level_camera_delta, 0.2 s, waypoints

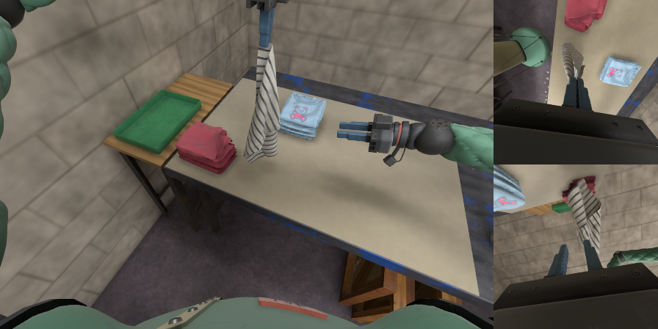R 278 434 466, -88 26 40, -42 0 -91, 30. L 42 214 529, 0 100 0, 41 0 91, 2. Base. Head 0 52. Camera 1521, 0 79 62, 100 0 0

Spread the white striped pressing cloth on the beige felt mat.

R501499501 L500500500500499500498 B500500500
